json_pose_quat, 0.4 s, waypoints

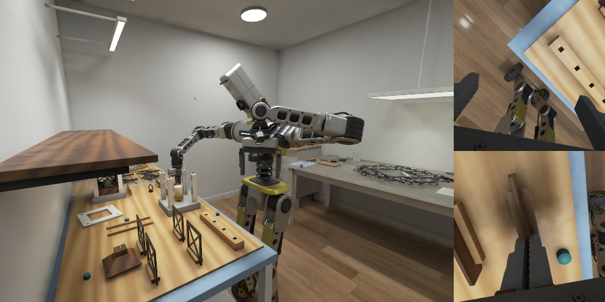R 366 -370 48, 0 0 -100, -100 -1 0, 3. L 327 351 291, 0 0 -100, 56 -83 0, 110. Base. Camera 790 860 486, -54 -83 -17, -84 55 -1
{"right": {"position": [0.366, -0.370, 0.048], "rotation": [0.001, -0.710, 0.705, 0.002], "gripper": 0.003}, "left": {"position": [0.327, 0.351, 0.291], "rotation": [0.001, -0.955, -0.296, 0.001], "gripper": 0.110}, "base": [0.000, 0.000, 0.000]}

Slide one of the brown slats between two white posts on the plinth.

{"right": {"position": [0.366, -0.369, 0.067], "rotation": [0.002, -0.710, 0.705, 0.002], "gripper": 0.000}}
